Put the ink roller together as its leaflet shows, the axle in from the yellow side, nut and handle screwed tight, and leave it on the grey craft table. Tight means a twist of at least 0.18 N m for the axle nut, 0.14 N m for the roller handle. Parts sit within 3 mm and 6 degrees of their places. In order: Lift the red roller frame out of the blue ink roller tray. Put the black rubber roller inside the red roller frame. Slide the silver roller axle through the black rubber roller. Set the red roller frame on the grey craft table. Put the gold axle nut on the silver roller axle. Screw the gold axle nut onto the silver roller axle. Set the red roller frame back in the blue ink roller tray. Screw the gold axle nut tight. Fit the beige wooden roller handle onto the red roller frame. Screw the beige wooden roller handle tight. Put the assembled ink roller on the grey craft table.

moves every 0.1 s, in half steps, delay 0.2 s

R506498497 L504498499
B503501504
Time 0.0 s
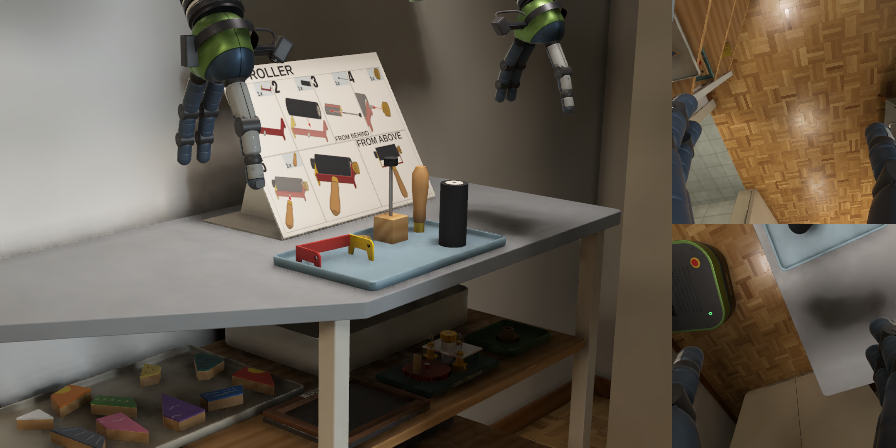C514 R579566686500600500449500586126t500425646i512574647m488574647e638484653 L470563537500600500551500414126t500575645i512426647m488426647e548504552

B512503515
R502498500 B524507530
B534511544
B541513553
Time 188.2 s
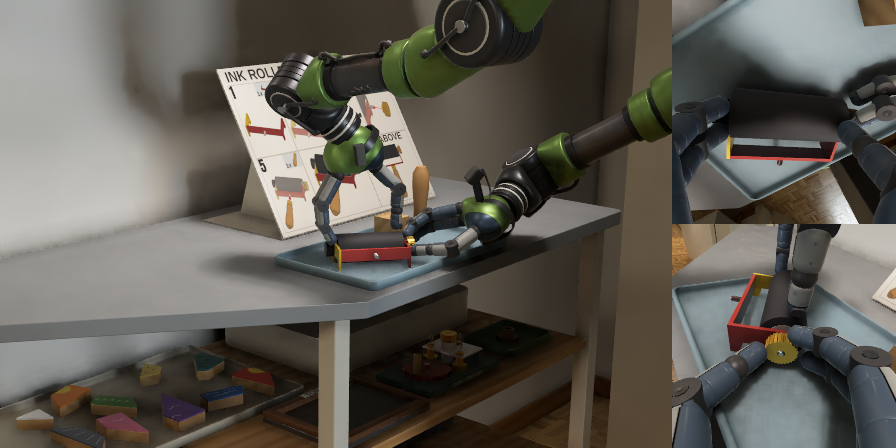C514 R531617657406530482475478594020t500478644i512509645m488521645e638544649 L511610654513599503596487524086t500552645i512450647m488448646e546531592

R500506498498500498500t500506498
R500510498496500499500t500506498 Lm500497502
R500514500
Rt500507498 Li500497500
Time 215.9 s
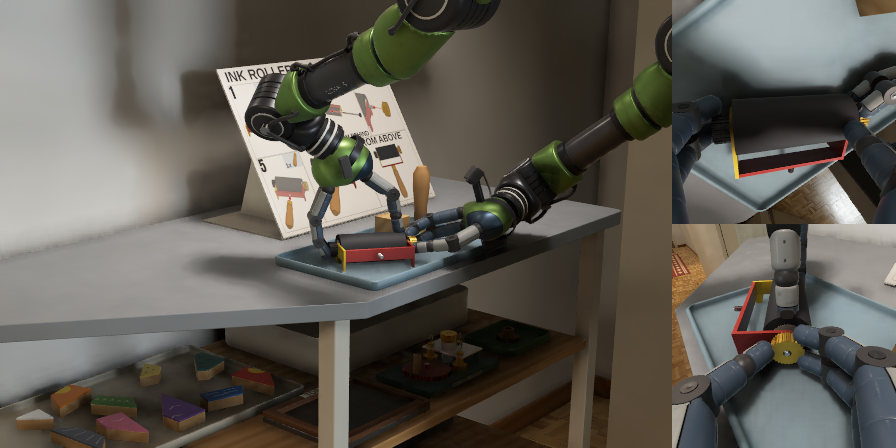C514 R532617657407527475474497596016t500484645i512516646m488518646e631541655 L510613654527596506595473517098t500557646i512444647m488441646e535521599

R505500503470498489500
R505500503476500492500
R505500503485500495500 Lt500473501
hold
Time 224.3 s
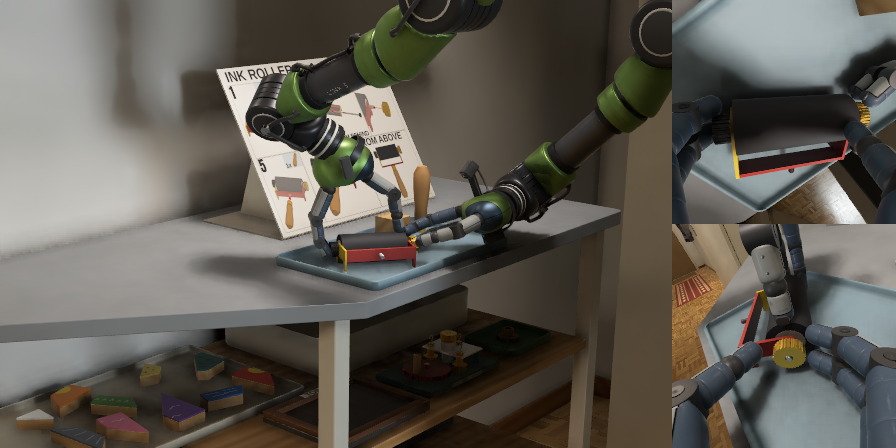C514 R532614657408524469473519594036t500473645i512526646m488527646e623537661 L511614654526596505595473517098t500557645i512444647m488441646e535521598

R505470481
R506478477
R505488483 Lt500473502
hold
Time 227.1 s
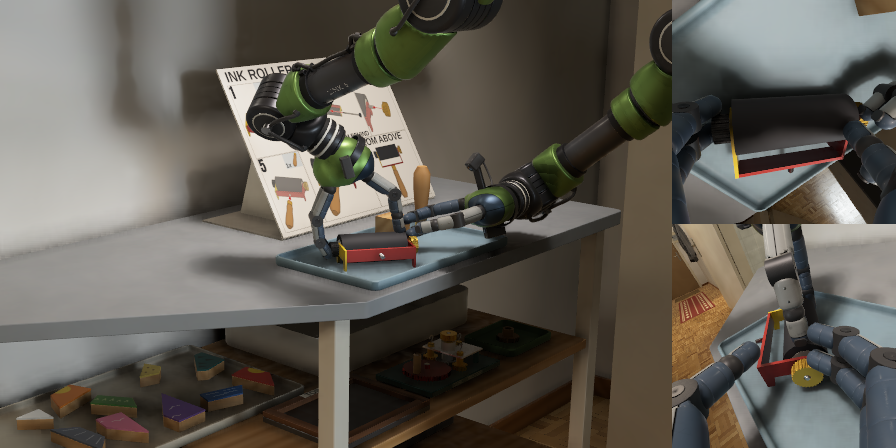C514 R532610655406519470474520594037t500472646i512527647m488525646e629540656 L511614654526596505595473517097t500557645i512444646m488441646e535521599

hold
Lt500471501
Rm500503502
hold
Lt500472501
Li500500501
R501504496m500497499
R503506493m500496499
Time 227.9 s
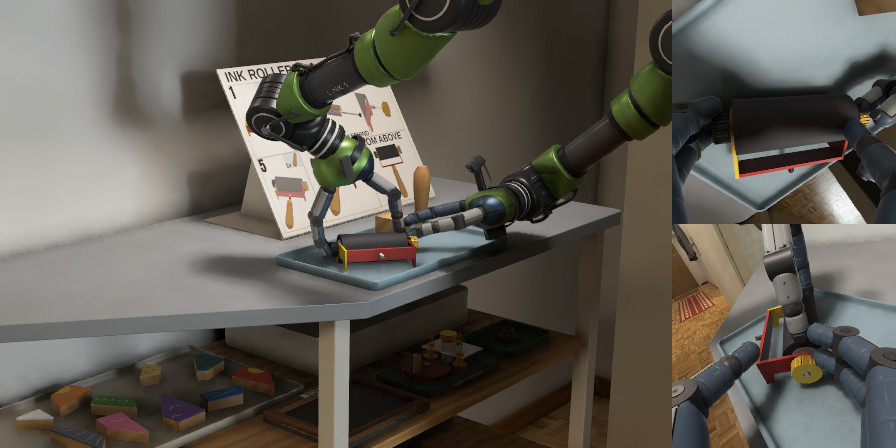C514 R532611655406519470474521594040t500472646i512527647m488531648e629540656 L511614654527596505595473517098t500557645i512444646m488441646e535521598

R503508493m500495499
R503508493m500493499
R503508493m500492498
Rm500491498
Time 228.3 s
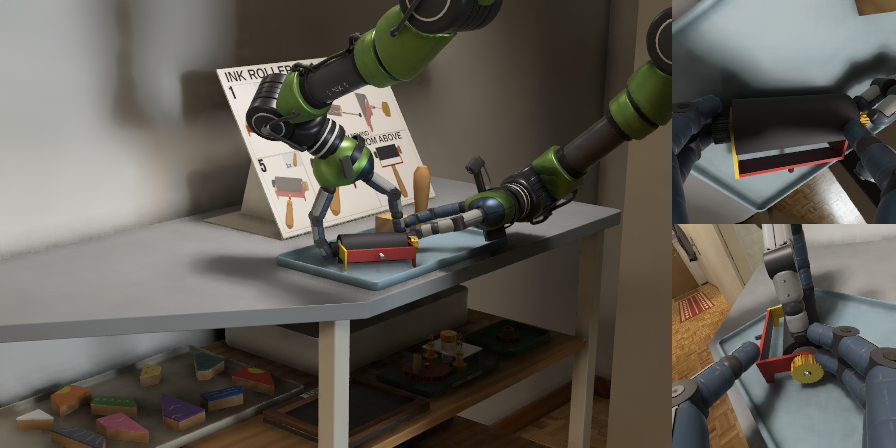C514 R532611654406519470474520594040t500472646i512527647m488532648e628540657 L511614654527596505595473517098t500557645i512444647m488441646e535521598

Rm500490498
Rm500489498
Rm500488498
Rm500487498
Rm500486497
R507506493m500486497
Rm500485497
R507506495m500485497
R503502506m500484497
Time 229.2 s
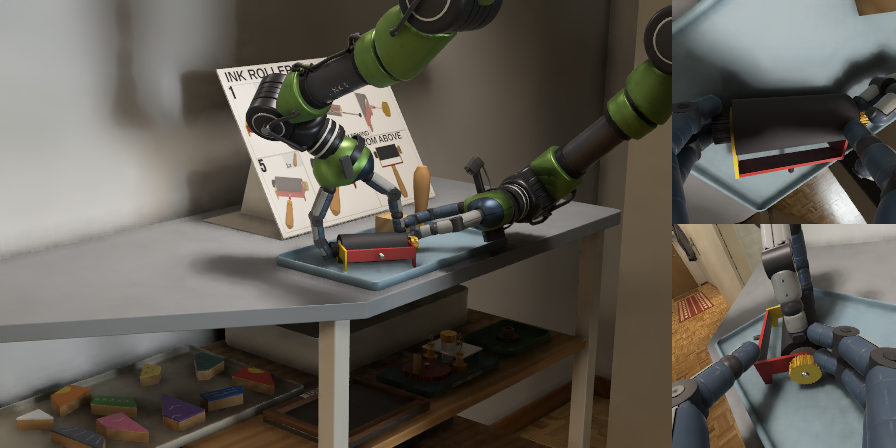C514 R532611655406519471474520595039t500472646i512527647m488530647e628540657 L511614654527596505595473517098t500557645i512444647m488441646e535521598

R501498514
R502490512m500485496
R504482501
R508480488498500500500m500493498
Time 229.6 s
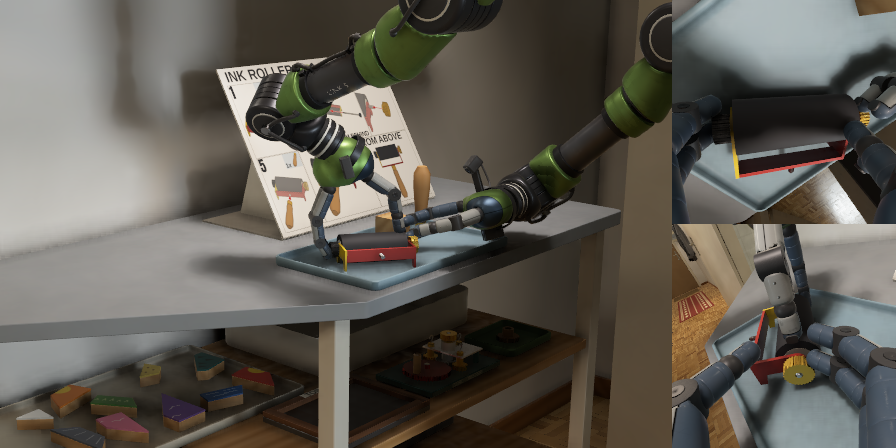C514 R531611657406519470474521594034t500472646i512527647m488521646e627539658 L511614654527596505595473517098t500557645i512444647m488441646e535521598

R508482478m500497500
R506488477m500505502
R504496479m500510503
R504502487m500510502
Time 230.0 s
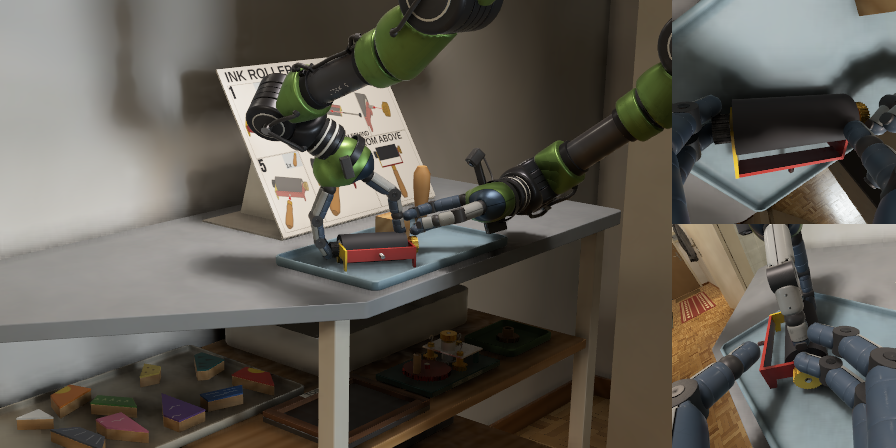C514 R532608653407519470474521594033t500472646i512527647m488517645e633542653 L511614654527596506595473517098t500557645i512444647m488441646e535521598

R503506493m500507501
R504510497
R502512500 Lt500471501
R502514500
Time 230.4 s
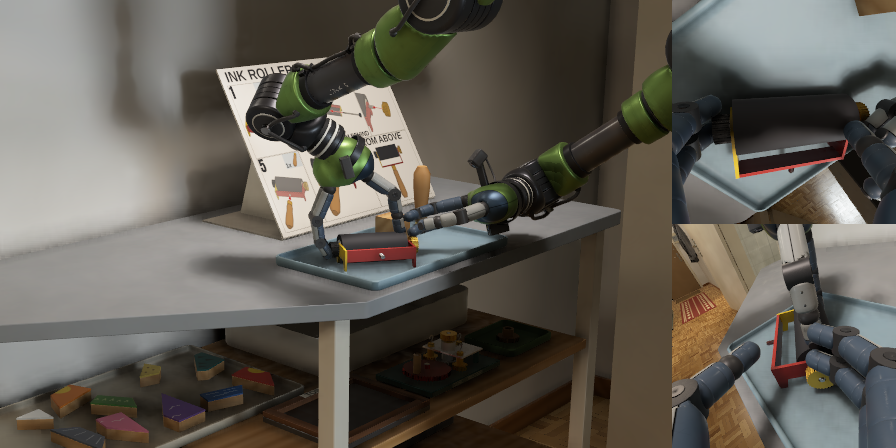C514 R533609652406519470474521594036t500472646i512527647m488525646e634542653 L511614654527596505595473517098t500557645i512444647m488441646e535521598

R502516500m500503501
hold
Rm500505502
Rm500507502 L515528495
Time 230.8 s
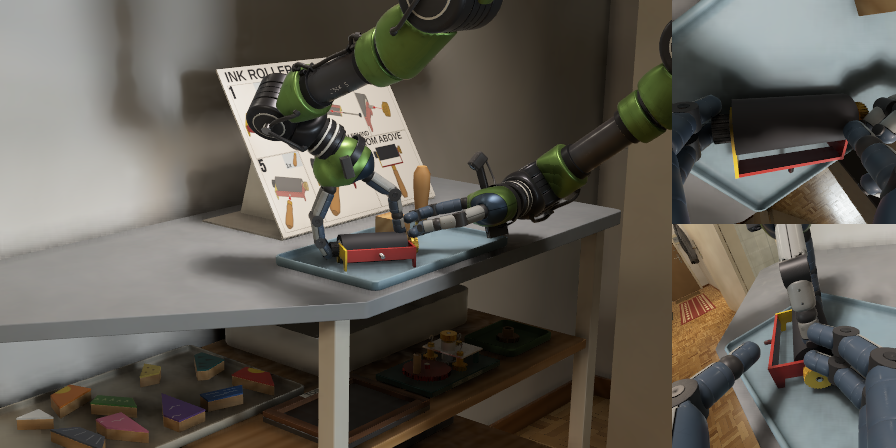C514 R532609652406518471474520595035t500472646i512527647m488522645e632541654 L511613654526596506595473517097t500557646i512444647m488441646e535521599

Rm500508502 Li500501499
Rm500509503
Rm500510503
Rm500511503
Rm500512503
Rm500513503
R504514497
R504516499m500514503
R502520502m500515503 Li500499500
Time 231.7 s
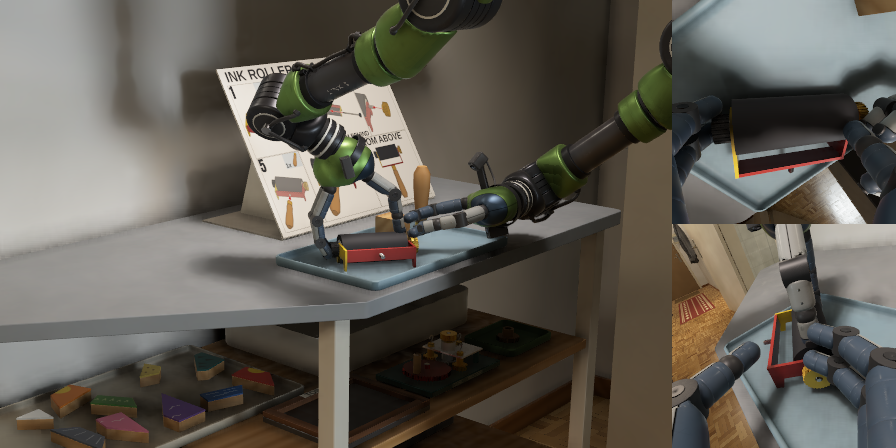C514 R532609652406518471474520595035t500472646i512527647m488522646e632542654 L511613654526596506595473517097t500557646i512445646m488441646e535521599

R503522504m500516503 Li500499501
R503524504m500518503 L515530495
R502524502 Lt500472500
Rm500522504
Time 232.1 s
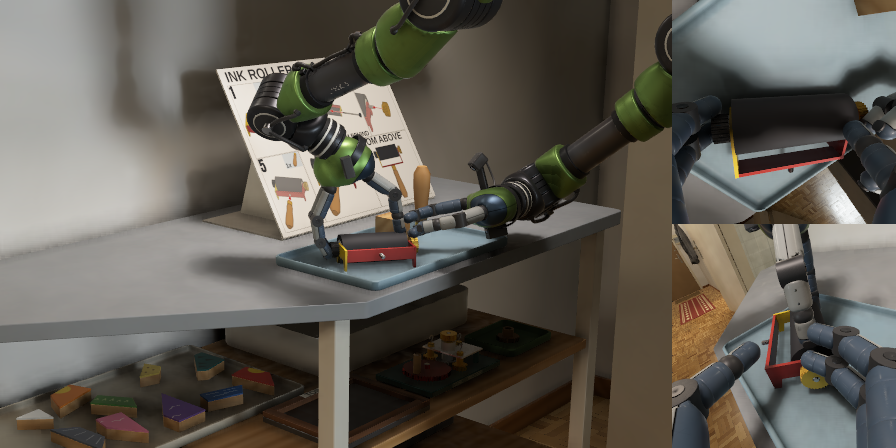C514 R532609653406517470474519595033t500472646i512527647m488519645e630541655 L511613654526596506595473517097t500557646i512444647m488441646e535520599

Rm500524504
Rm500526504
Rm500528504
Rm500530504 Li500501500
Rm500531504
Rm500533504 Lt500473501
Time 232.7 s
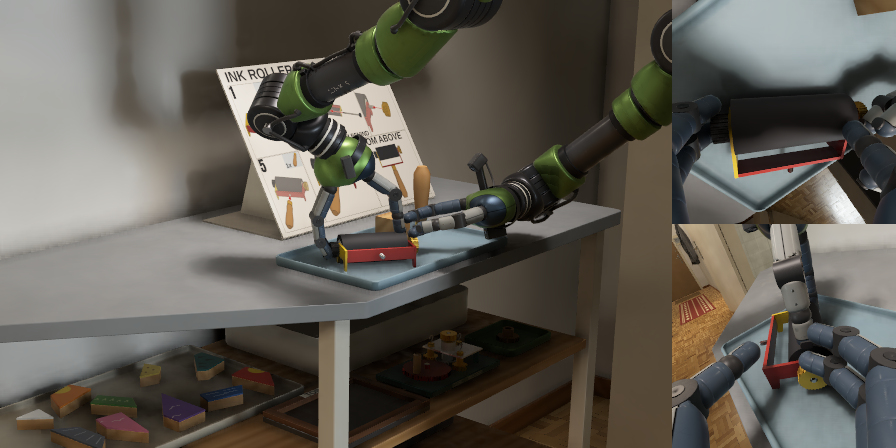C514 R532609653406517470474519595033t500472646i512527647m488519645e629540656 L511613654526596506595473517097t500556645i512444647m488440646e535520599

Rm500534504
R504524499m500536503
R502524502m500537503
R503526504m500538503
Rm500539502
R502528502m500540502 L514532498t500474501i500501499
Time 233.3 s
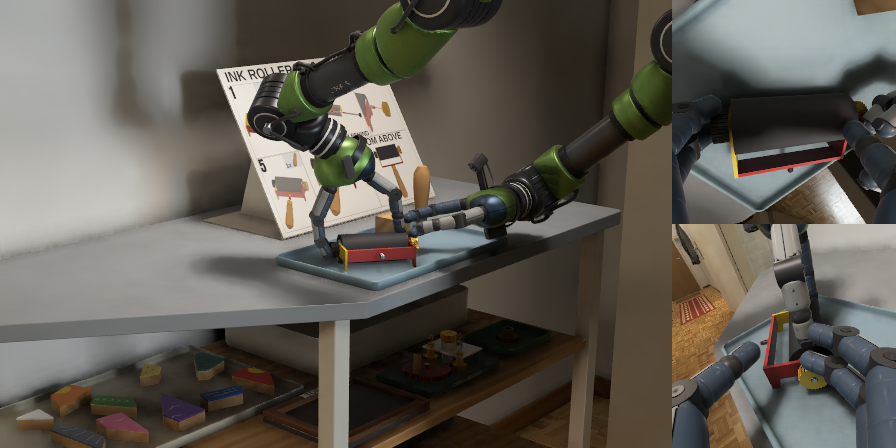C514 R532609653406516470473519595034t500472646i512527647m488521645e628540656 L511613653526596506595473517097t500556646i512444647m488440646e535520599

Rm500502499 Lm500546496
R500500502m500478499
Ri500501500m500472499 L517526495i500499500
Rm500479499 Lt500471501
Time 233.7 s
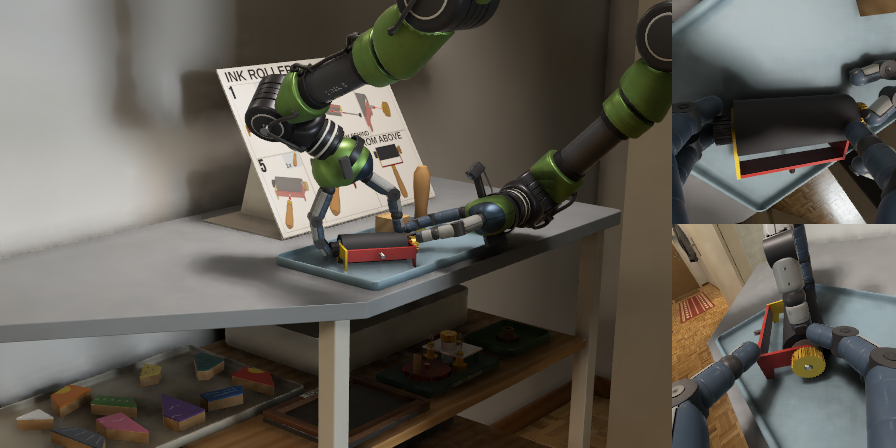C514 R532613654406519470474521594047t500472646i512526647m488548648e625539659 L511614654527596505595473517097t500558645i512445646m488442646e535521599

Rm500488499
Rm500488498
Rm500487498 Lm500544497
Rm500486497
